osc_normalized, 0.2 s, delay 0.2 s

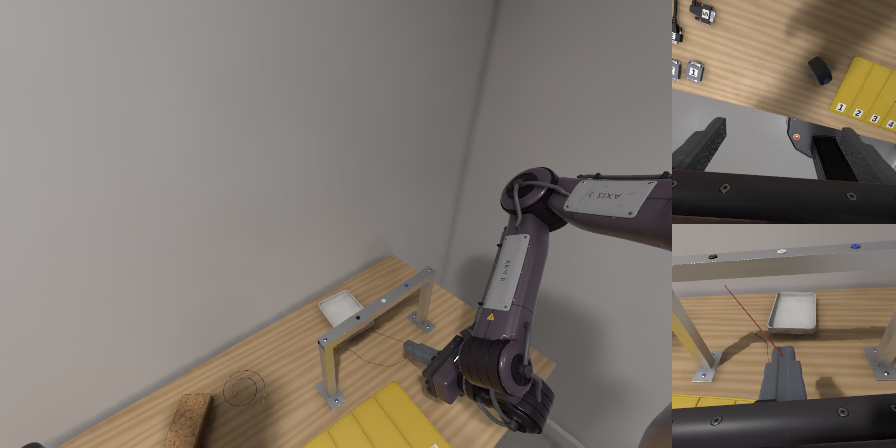R 405 -169 119, 92 -10 -39, -10 -99 0, 0. L 424 321 344, 0 0 -100, 0 -100 0, 110. Base. Camera 245 194 671, 59 -60 -55, -73 -68 -4

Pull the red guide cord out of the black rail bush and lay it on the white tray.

[0.000, 0.000, 0.000, 0.000, 0.000, 0.000, 1.00, 0.000, 0.000, 0.000, 0.000, 0.000, 0.000, -1.00, 0.000, 0.000, 0.000]
